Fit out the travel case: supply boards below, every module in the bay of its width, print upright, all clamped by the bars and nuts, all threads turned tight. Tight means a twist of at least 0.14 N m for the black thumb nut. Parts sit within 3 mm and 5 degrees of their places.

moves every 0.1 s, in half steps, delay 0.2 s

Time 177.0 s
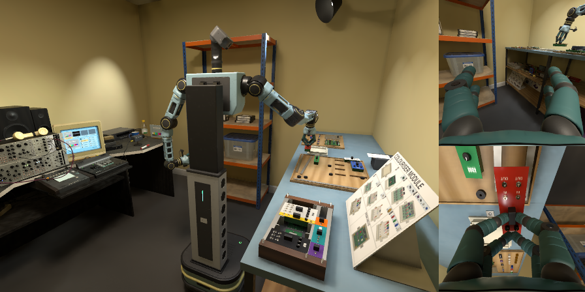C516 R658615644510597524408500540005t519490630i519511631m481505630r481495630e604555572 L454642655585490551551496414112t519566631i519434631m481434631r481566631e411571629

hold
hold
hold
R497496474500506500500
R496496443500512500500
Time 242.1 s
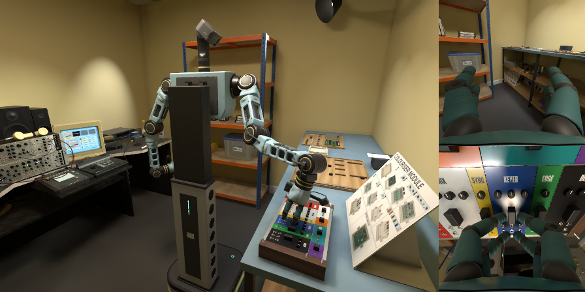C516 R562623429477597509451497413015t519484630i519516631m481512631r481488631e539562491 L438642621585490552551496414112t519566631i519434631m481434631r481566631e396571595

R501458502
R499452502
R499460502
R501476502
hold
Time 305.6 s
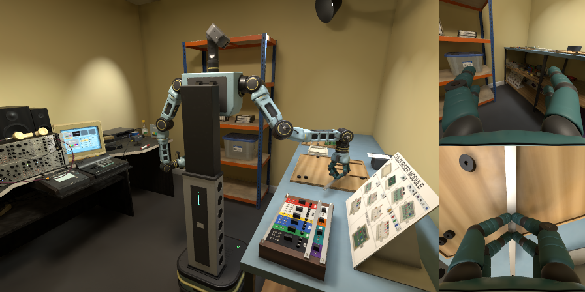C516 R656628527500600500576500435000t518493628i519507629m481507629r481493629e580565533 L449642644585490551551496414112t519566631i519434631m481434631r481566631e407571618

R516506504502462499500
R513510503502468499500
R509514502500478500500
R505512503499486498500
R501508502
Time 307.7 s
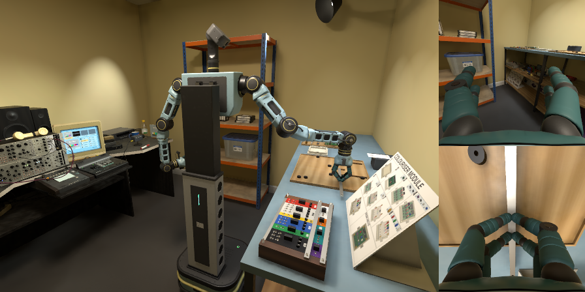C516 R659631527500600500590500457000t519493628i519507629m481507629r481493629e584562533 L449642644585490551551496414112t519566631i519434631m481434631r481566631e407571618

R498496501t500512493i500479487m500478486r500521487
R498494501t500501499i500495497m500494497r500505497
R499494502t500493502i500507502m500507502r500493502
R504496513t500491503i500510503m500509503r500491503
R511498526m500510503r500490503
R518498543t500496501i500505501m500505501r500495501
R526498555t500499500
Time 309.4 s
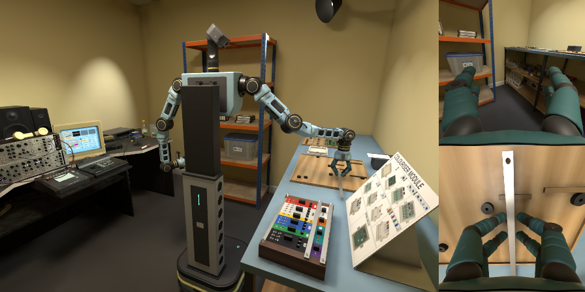C516 R667631544500600500590500456015t519484631i519515631m481515631r481484631e592559543 L449642644585490551551496414112t519566631i519434631m481434631r481566631e407571618

R495512504
R495518504
R496518501499498498500
R498512501
hold
R498502501500500500500
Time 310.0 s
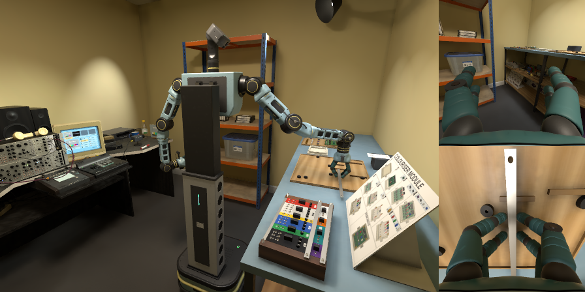C516 R666634545500600500590500457015t519484631i519515631m481516631r481484631e592560544 L449642644585490551551496414112t519566631i519434631m481434631r481566631e407571618

hold
hold
hold
Rt500505500i500496500m500495500r500504500
hold
R498498499t500505500i500496500m500495500r500504500
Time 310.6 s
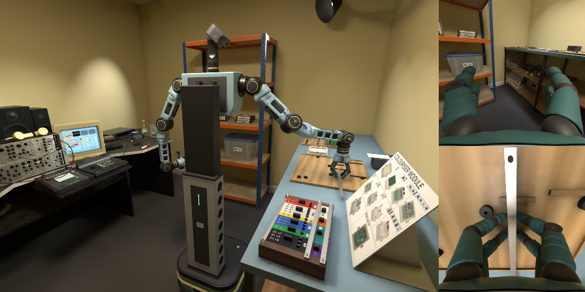C516 R666634545500600500590500457012t518486631i519514631m481514631r481486631e592560544 L449642644585490551551496414112t519566631i519434631m481434631r481566631e407571618

Rt500504498i500494498m500493497r500506498
Rt500514493i500480490m500478489r500520490
Rt500522487i500467479m500466478r500532480
R498496501t500525486i500464476m500463475r500535476
R499490502r500534477
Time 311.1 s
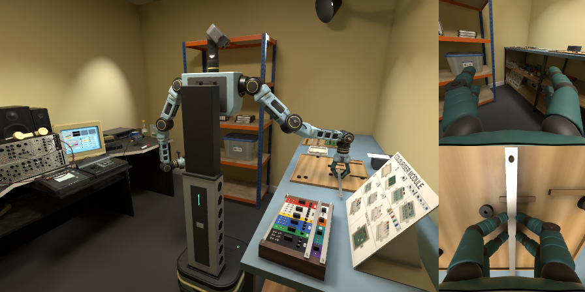C516 R666634545500600500591500457008t519488630i519512631m481512631r481488630e592560544 L449642644585490551551496414112t519566631i519434631m481434631r481566631e407571618

R498476501t500523487
R498456501
R490434493
R473414478
R448416456
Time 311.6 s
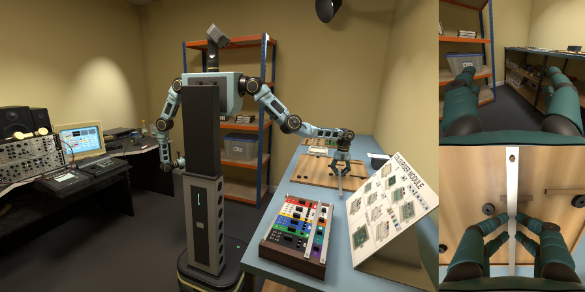C516 R666627544501600500590499457007t519489630i519512630m481512631r481488630e590561542 L449642644585491551551496414112t519566631i519434631m481434631r481566631e407571618

R419432433
R397458414501502502500
R386478403
R382492396499504502500
R380498396
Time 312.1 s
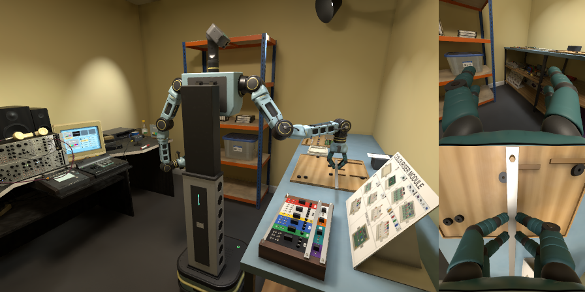C516 R650616531502600501590499457007t519489630i519512630m481512631r481488630e573567529 L449642644585490551551496414112t519566631i519434631m481434631r481566631e407571618

R380500396
R380500396499502502500
R380500396
R380500396499504502500
R380500398
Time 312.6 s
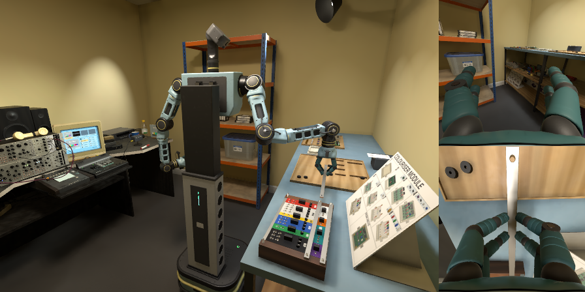C516 R623616507501600501589499455007t519489630i519512630m481512631r481488630e549568521 L449642644585490551551496414112t519566631i519434631m481434631r481566631e407571618

R380500398
R381500400499502502500
R380500398499504502500
R383500400
R383500400
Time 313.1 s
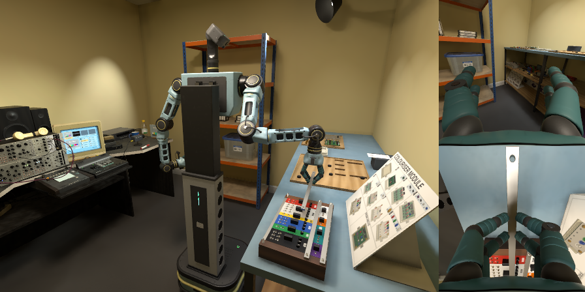C516 R600616488501600501589500454007t519489630i519512630m481512631r481488630e529563518 L449642644585490551551496414112t519566631i519434631m481434631r481566631e407571618

R383500400497502503500
R383500400
R388500404496504501500t500522488i500464475
R399504414
R421514433
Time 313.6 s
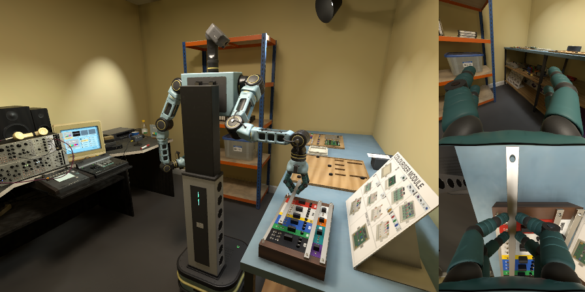C516 R575616466500600500588500452007t519489630i519512630m481512631r481488630e517556516 L449642644585490551551496414112t519566631i519434631m481434631r481566631e407571618

R443524453
R468526474
R487518489
hold
hold
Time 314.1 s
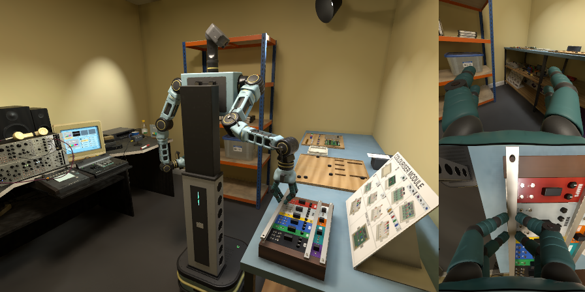C516 R563621456500600500587499451007t519489630i519512630m481512631r481488630e515554515 L449642644585490551551496414112t519566631i519434631m481434631r481566631e407571618

hold
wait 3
R505500503
hold
hold
R501498502
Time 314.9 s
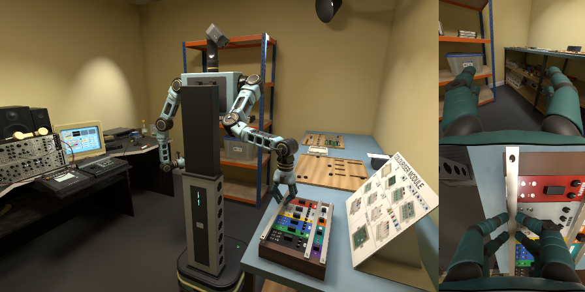C516 R563621456500600499587499451007t519489630i519512630m481512631r481488630e516554515 L449642644585490551551496414112t519566631i519434631m481434631r481566631e407571618

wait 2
R501500502
R499502502499498502500
R499506502
R499506502
R501508504501500502500
R501508504
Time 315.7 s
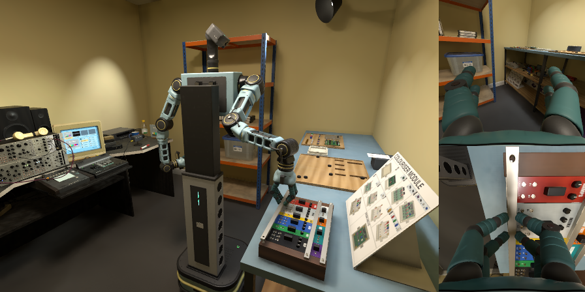C516 R563622456499600499588500452007t519489630i519512630m481512631r481488630e516554515 L449642644585490551551496414112t519566631i519434631m481434631r481566631e407571618

R501508502
R501506502
R501504502
R502502501
R502502501
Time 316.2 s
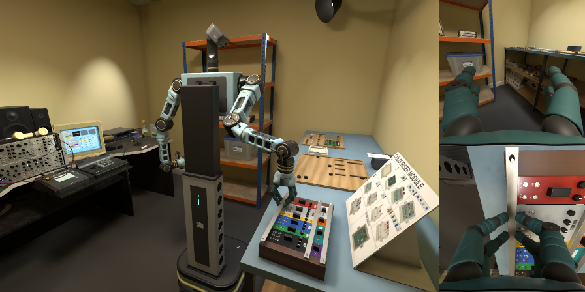C516 R563623456499600500588501452007t519489630i519512630m481512631r481489630e516554515 L449642644585490551551496414112t519566631i519434631m481434631r481566631e407571618

Rt500521489m500464475
R501500502
hold
hold
R501500502t500511495i500480490m500480490r500519491
Rt500501500i500501500m500499500r500499500
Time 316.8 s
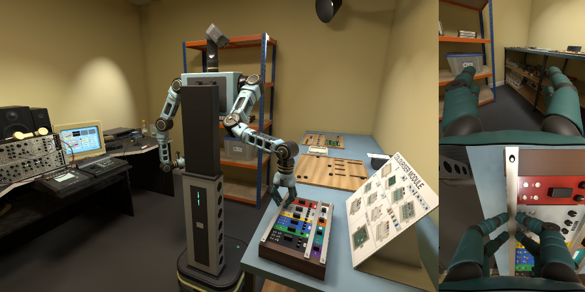C516 R563624456499600499588501452007t519489630i519512630m481512631r481488630e516555515 L449642644585490551551496414112t519566631i519434631m481434631r481566631e407571618

Rt500498500i500502500m500502500r500498500
R501500502t500497500i500503500m500503500r500497500
hold
hold
Rt500499500i500501500m500502500r500499500
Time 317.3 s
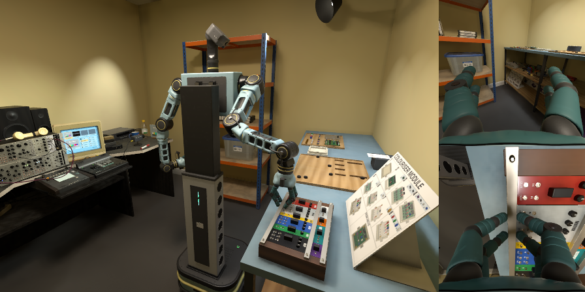C516 R562624456499600499588501452015t519485630i519516631m481516631r481485631e516555515 L449642644585490551551496414112t519566631i519434631m481434631r481566631e407571618

Rt500498500i500501500r500498500
R502488501t500495501i500505501m500505500r500495501
R507466504501498502500t500495501
R525452522499486502500
R556452551497468503500t500498500i500502500r500498500
R586464578494450502500
R608476597494436502500r500499500
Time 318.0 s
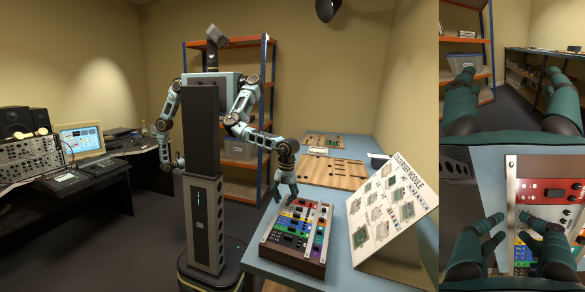C516 R565619458498600499590501456024t519480631i519520631m481520631r481480631e515553515 L449642644585490551551496414112t519566631i519434631m481434631r481566631e407571618

R619486606494430502500
R622494611494428502500
R623500613494428500500e548520493
R621502616493428498500
R622504618495428497500
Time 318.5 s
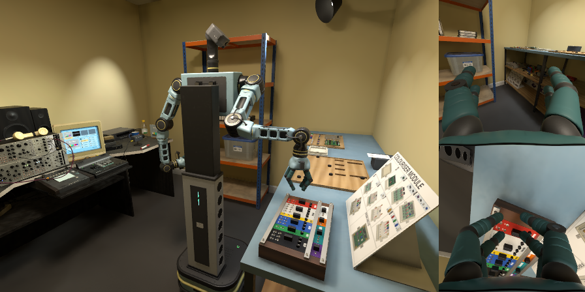C516 R587614478498600492600502501025t519479631i519521631m481521631r481480631e520555514 L449642644585490551551496414112t519566631i519434631m481434631r481566631e407571618

R622506618495428495500
R620510616495428495500
R618512617495428495500
R616514617495428495500
R614516618496428493500
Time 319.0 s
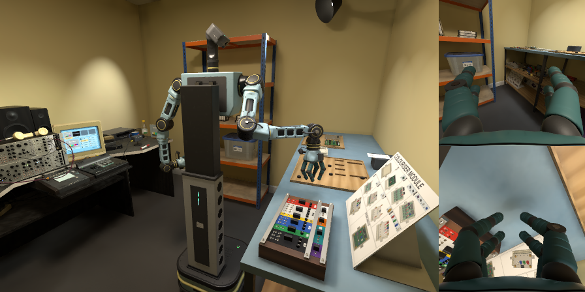C516 R614616502506599488586501552025t519479631i519521631m481521631r481480631e536559511 L449642644585490551551496414112t519566631i519434631m481434631r481566631e407571618

R614518618498430492500
R612518618497430490500
R612520618497430490500
R610522619499430490500
R607524616500430492500
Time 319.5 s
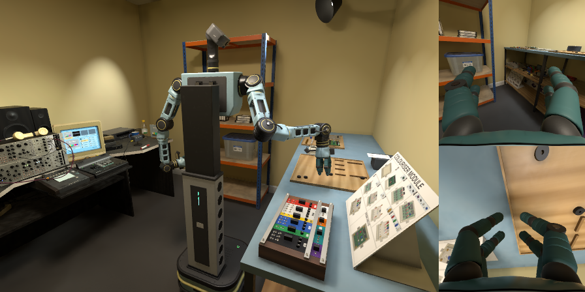C516 R641620530517598491544501590025t519479631i519521631m481521631r481479631e558560513 L449642644585490551551496414112t519566631i519434631m481434631r481566631e407571618

R601524611502434491500
R587520596502442491500
R568516574502454493500
R545510550503468495500
R524504527
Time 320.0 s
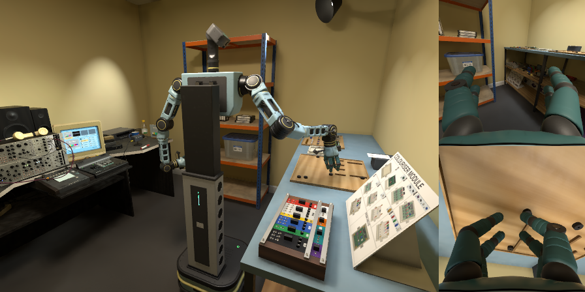C516 R661625552524597500499500600025t519479631i519521631m481521631r481479631e579559522 L449642644585490551551496414112t519566631i519434631m481434631r481566631e407571618

hold
hold
hold
R498500499
hold
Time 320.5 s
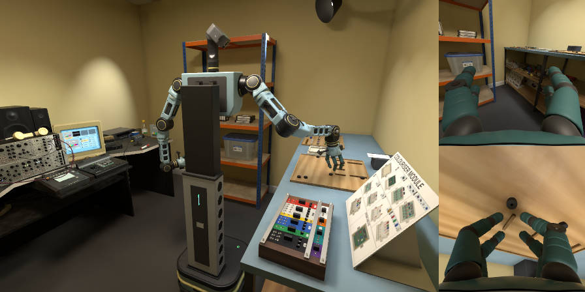C516 R665626555525597502492500600025t519479631i519521631m481521631r481479631e582558525 L449642644585490551551496414112t519566631i519434631m481434631r481566631e407571618

R496500499
R495500497
hold
hold
hold
R498510501499500498500
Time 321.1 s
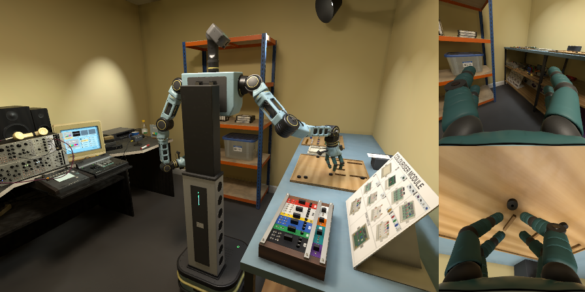C516 R664626555525597503492499600025t519479631i519521631m481521631r481479631e581559524 L449642644585490551551496414112t519566631i519434631m481434631r481566631e407571618

R497522503
R497532503499498498500
R497532503
R496530501
R498524501
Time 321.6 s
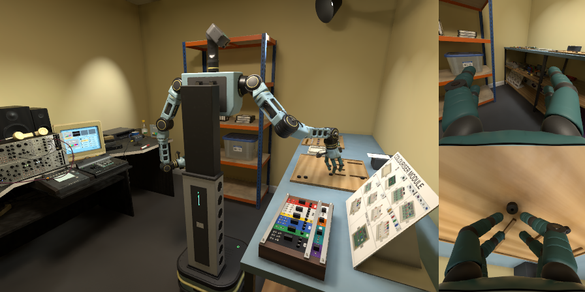C516 R664631555526597502491500600025t519479631i519521631m481521631r481479631e581560526 L449642644585490551551496414112t519566631i519434631m481434631r481566631e407571618

R498516501
hold
hold
hold
Rt500505500i500495500m500495500r500506500
hold
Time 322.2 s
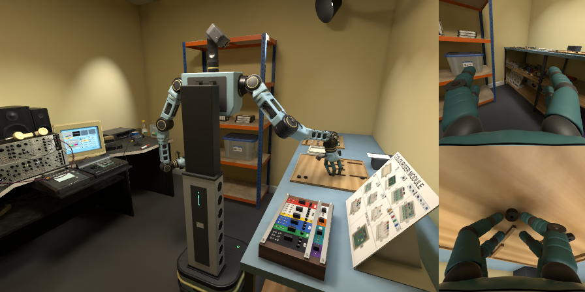C516 R664634555526597503491500600025t519479631i519520631m481521631r481479631e581560527 L449642644585490551551496414112t519566631i519434631m481434631r481566631e407571618

Rm500495500
Rt500505500i500494500m500495500r500506500
Rt500505500i500494500m500495500r500506500
Rt500501500i500496499m500495500r500506500
Rt500499500i500498499m500495500r500506500
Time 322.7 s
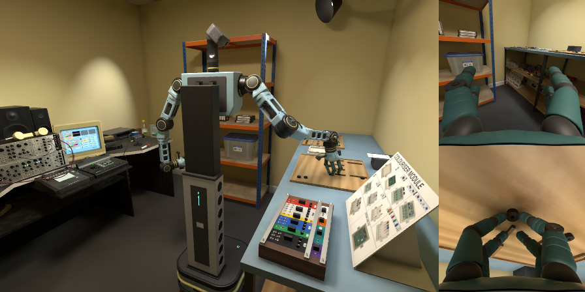C516 R664634556526597503491499600017t519486631i519519632m481513631r481488631e581560527 L449642644585490551551496414112t519566631i519434631m481434631r481566631e407571618

Rm500495500r500506500
Rm500495500r500505500
Rm500495500
Rt500504499i500493498m500496498r500504498
Rt500507498i500489497m500492496r500508496
R499500498t500506498m500493496
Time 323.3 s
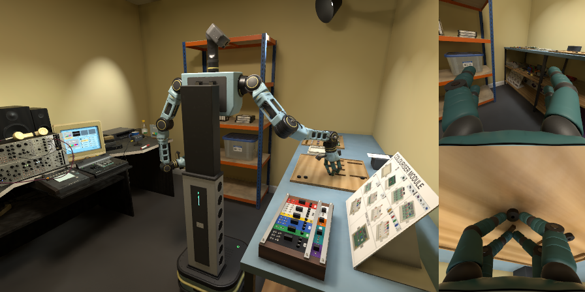C516 R664634555526597503491499600019t519484631i519519632m481508632r481494632e581560527 L449642644585490551551496414112t519566631i519434631m481434631r481566631e407571618

R499496498t500506498i500489497m500492496r500508496
R499492498
R499486498t500505498i500491497m500494497r500507497
R498476501t500503499i500493498m500496498r500505498
R498462501e495498491
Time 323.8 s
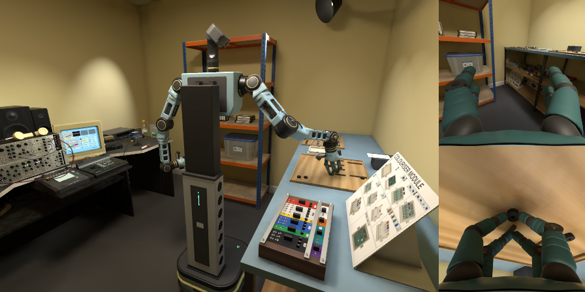C516 R664633555526597503491500600015t519486631i519518631m481507631r481495631e581560526 L449642644585490551551496414112t519566631i519434631m481434631r481566631e407571618

R498442501
R500420500
R498402501
R499392502t500504499m500494498
R498388501t500505498i500492497r500506497
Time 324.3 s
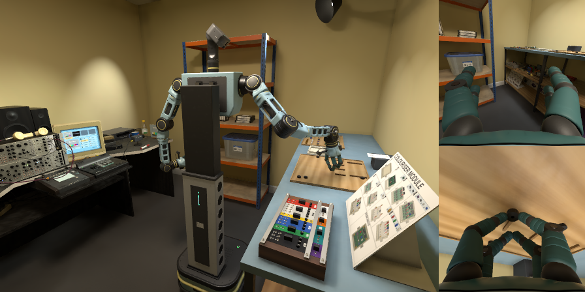C516 R664620555526597503491500600016t519486631i519518631m481508631r481495631e580558522 L449642644585490551551496414112t519566631i519434631m481434631r481566631e407571618

R500386500i500491497m500493497r500507497
R500386500t500506498i500490497m500492497r500508497
R501390502r500508496
R498404501
R498422501
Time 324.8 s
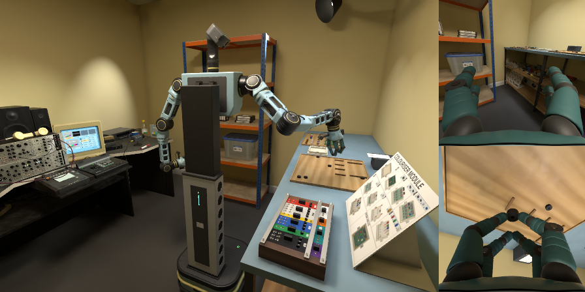C516 R664599555526596503491500600015t519486631i519517631m481507631r481495631e582553518 L449642644585490551551496414112t519566631i519434631m481434631r481566631e407571618

R498448501
R498472501
R500488500t500505498i500492497m500494497r500506497
Rt500504499i500494498m500496498r500504498
hold
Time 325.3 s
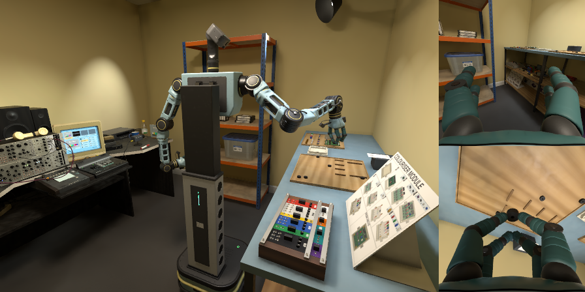C516 R664586555526597503491500600015t519486631i519517631m481507631r481495631e584551518 L449642644585490551551496414112t519566631i519434631m481434631r481566631e407571618

hold
hold
hold
R499498502
hold
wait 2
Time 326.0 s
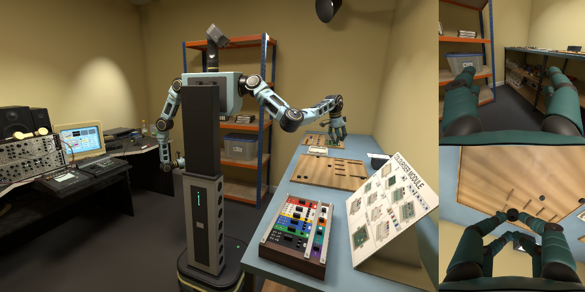C516 R664586555526597502491500600016t519486631i519517631m481507631r481495631e585550518 L449642644585490551551496414112t519566631i519434631m481434631r481566631e407571618

hold
B495500500
B487500500
B477500500
B468500500
B460500500
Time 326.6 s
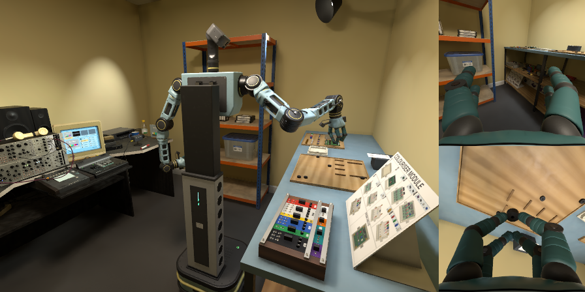C516 R662586552526597502491500600016t519486631i519517631m481508631r481495631e582550514 L447642640585491551551496414112t519566631i519434631m481434631r481566631e405571613

B453500500
B446500500
B441500501
B437500501
B434500500
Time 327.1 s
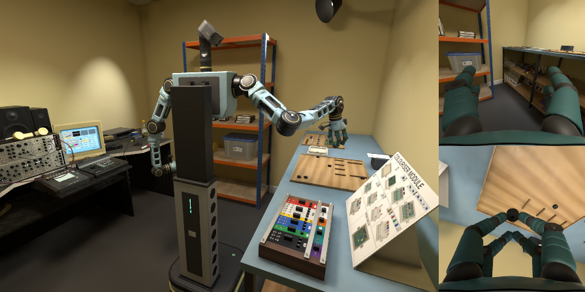C516 R652586531526597502491500600016t519486631i519517631m481508631r481495631e571550491 L437642619585491551551496414112t519566631i519434631m481434631r481566631e394571590

B433500500
B434500500
B436500500
B440500500
B444500501
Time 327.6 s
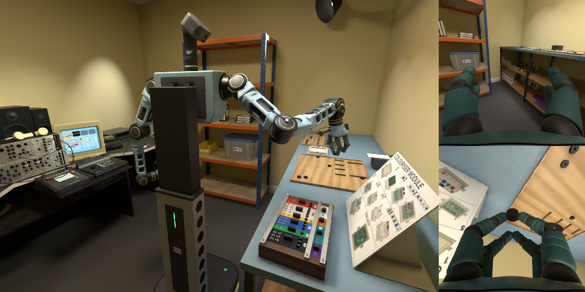C516 R637585499526597503491500600016t519486631i519517631m481508631r481495631e556550459 L422642588585490552551496414112t519566631i519434631m481434631r481566631e379571559

B450500501
B457500500
B465500500
B474500500
B483500500
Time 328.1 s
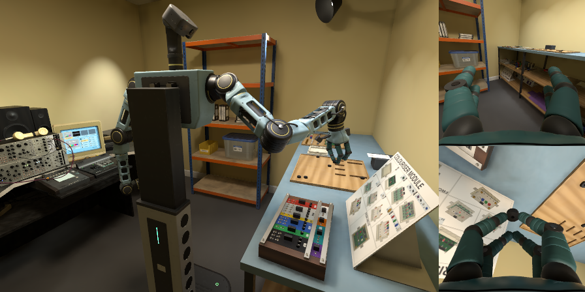C516 R624585474526597503491499600016t519486631i519517631m481507631r481495631e546550437 L409642562585490552552497414112t519566631i519434631m481434631r481566631e368571536

hold
hold
hold
hold
hold
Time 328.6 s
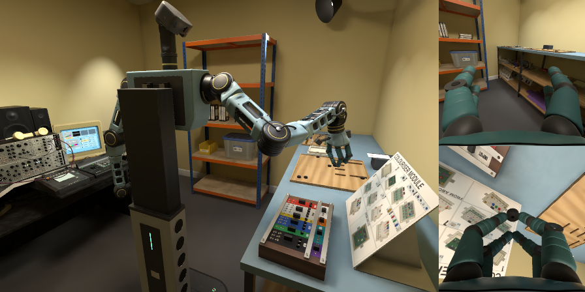C516 R623585470526597503491500600016t519486631i519517631m481507631r481495631e544550433 L408642558585490552552496414112t519566631i519434631m481434631r481566631e366571532

hold
hold
hold
hold
R499502502 L498504501
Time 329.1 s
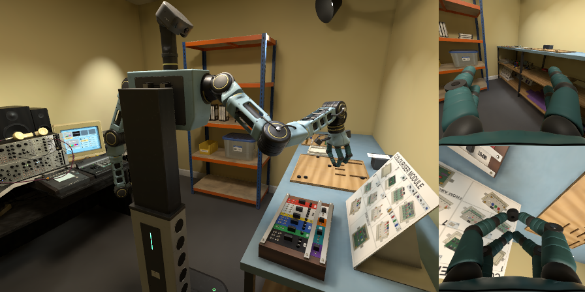C516 R623585470526597503491500600016t519486631i519517631m481507631r481495631e544550433 L408642558585490552552496414112t519566631i519434631m481434631r481566631e366571532

R498512501e500512500 L498512501e500512500
R498526499e500528500 L498528501e498528501
R498544499e500544500 L500546500e500546500
R498558501e498554501 L498560501e517562493
R498562501e498556501 L498564501e521564492
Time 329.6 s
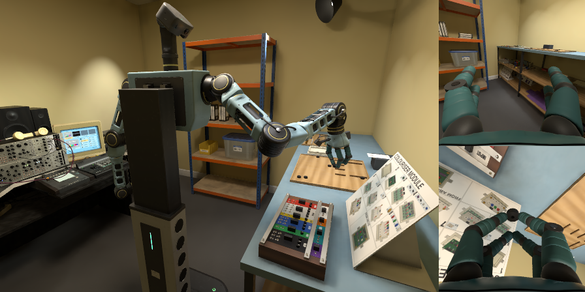C516 R623588470526597503491500600016t519486631i519517631m481507631r481495631e544554433 L408645559585490552552496414112t519566631i519434631m481434631r481566631e366575532

R498560501e498556501 L498562501e517562495
R498556501e500554500 L500558500e510560497
R498552501e500554500 L500554500e502554499
R498550501e500552500 L498554501e500552500
R498548501e500552500 L498552501e494550502
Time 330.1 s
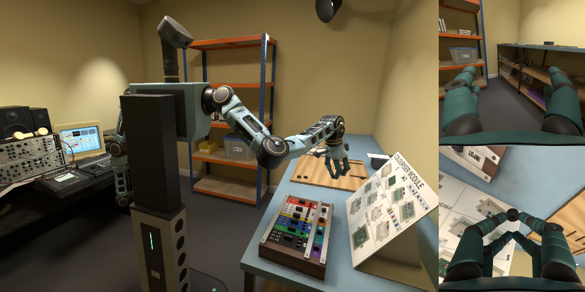C516 R623602470526597503491500600016t519486631i519517631m481507631r481495631e543566433 L408657558585490552552496414112t519566631i519434631m481434631r481566631e370588531

R498548501e500552500 L498552501e494550502
R500546500e502552501 L498548501e488548503
R500538500e504550501 L498540501e472538510
R498524501 L498524501e475522509
Le485510506
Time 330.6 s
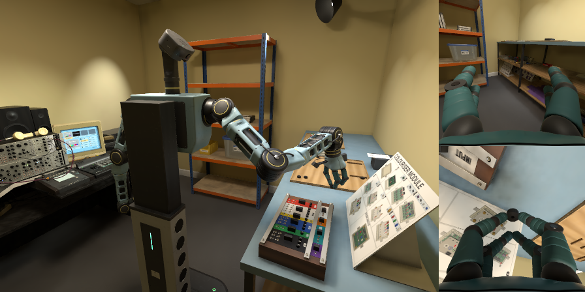C516 R623612470526597503491500600016t519486631i519517631m481507631r481495631e544577433 L408668559585490552552496414112t519566631i519434631m481434631r481566631e368599532

hold
hold
R500500500
L500502500
hold
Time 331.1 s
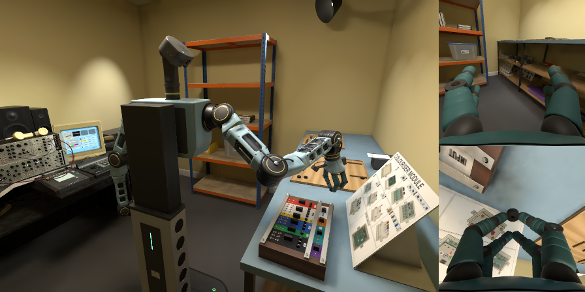C516 R623614471526597503491500600016t519486631i519517631m481507631r481495631e544579433 L408670559585490552552496414112t519566631i519434631m481434631r481566631e366600532

R492498494500498500500
R481498476500496500500
R463498450500490500500
R443496422500486500500
R427496400500480500500
